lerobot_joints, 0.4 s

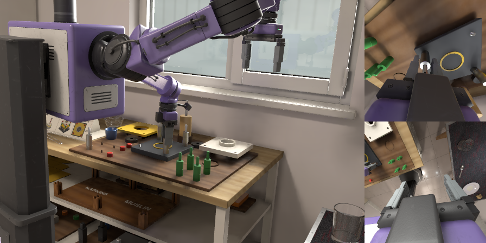R joints 161 65 35 99 -22 -123 66, 451 -400 419, 0 0 -100, 0 -100 0, 94. L joints 85 14 73 85 -68 -85 -112, 477 -5 89, 0 1 -100, 49 87 0, 33. Torso joints 824. Base. Camera -537 -947 515, 74 63 -24, 66 -75 4
{"right_j1.pos": 161.0, "right_j2.pos": 65.4, "right_j3.pos": 35.3, "right_j4.pos": 99.3, "right_j5.pos": -21.7, "right_j6.pos": -123.4, "right_j7.pos": 65.8, "right_grip.pos": 100, "left_j1.pos": 85.4, "left_j2.pos": 13.6, "left_j3.pos": 72.5, "left_j4.pos": 85.3, "left_j5.pos": -68.5, "left_j6.pos": -85.0, "left_j7.pos": -111.8, "left_grip.pos": 35, "t1.pos": 823.9, "forward.pos": 0.0, "left.pos": 0.0, "turn_left.pos": 0.0}

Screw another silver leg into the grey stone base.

{"right_j1.pos": 160.9, "right_j2.pos": 65.4, "right_j3.pos": 35.3, "right_j4.pos": 99.3, "right_j5.pos": -21.8, "right_j6.pos": -123.4, "right_j7.pos": 65.8, "right_grip.pos": 100, "left_j1.pos": 90.9, "left_j2.pos": 11.8, "left_j3.pos": 65.9, "left_j4.pos": 85.4, "left_j5.pos": -64.4, "left_j6.pos": -78.3, "left_j7.pos": -53.7, "left_grip.pos": 35, "t1.pos": 824.1, "forward.pos": -0.1, "left.pos": 0.0, "turn_left.pos": 0.0}
